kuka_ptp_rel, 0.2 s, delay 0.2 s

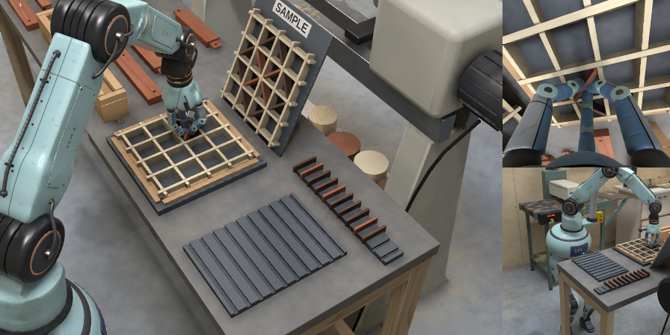R joints -33 33 93 -9 47 -96, 436 290 47, 2 -2 -100, -70 71 -3, 0, tips 0 -11 146, 5 5 145, -5 5 146. Torso joints 244. Base. Camera -65 -781 1092, 38 59 -71, 84 -55 -1

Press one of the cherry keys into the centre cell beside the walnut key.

PTP_REL {A1 0.02, A2 0.32, A3 0.00, A4 -0.05, A5 -0.31, A6 0.04}
GRIP(32.1)
